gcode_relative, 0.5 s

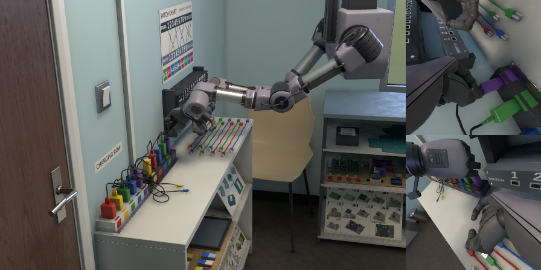R 595 1 92, -40 77 -50, 90 24 -35, 9, tips 15 29 109, 22 63 110, 5 44 74, -11 40 66, -27 37 60. L 766 68 111, 76 9 -65, 2 99 16, 0, tips 20 -39 124, 21 -52 119, 5 -46 118, -11 -32 67, -26 -32 61. Base. Camera 607 1957 785, 0 -94 -34, -100 0 -3

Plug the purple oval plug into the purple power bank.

T1 G91 G1 X0.0 Y0.0 Z0.0 A0.0 B0.0 C0.0 S9.6
T2 G91 G1 X3.8 Y-2.3 Z9.7 A-0.2 B-0.6 C0.1 S0.0
T2 M100 (middle) 0.0 -1.9 2.5
